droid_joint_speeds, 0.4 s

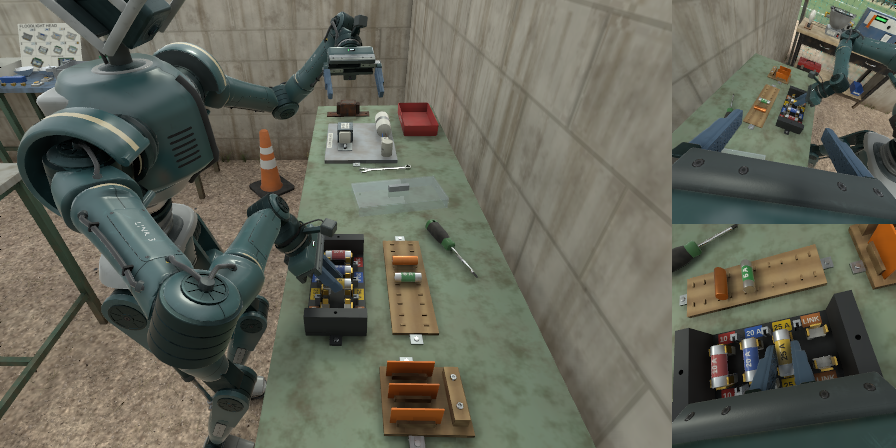R joints 78 47 -106 133 -149 80 96, 409 -152 52, 57 0 -82, 0 -100 0, 20. L joints 50 45 -11 102 -71 93 -32, 454 193 330, 12 -86 -50, -99 -15 3, 110. Torso joints 453. Camera 437 -706 623, -3 80 -61, 100 3 -2

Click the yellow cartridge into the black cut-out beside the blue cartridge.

[-0.12, -0.03, -0.05, -0.10, -0.14, -0.08, 0.02, 1.00, 0.01, -0.01, -0.01, -0.02, -0.01, 0.00, -0.01, 0.00, -0.001]
